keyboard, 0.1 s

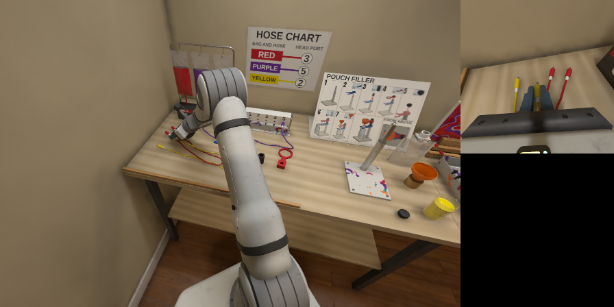R -265 603 734, -71 65 27, 36 0 93, 13. Base. Camera 649, 0 70 71, 100 0 0

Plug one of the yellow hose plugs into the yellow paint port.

> d9 r6 w3 e4 l1 x13
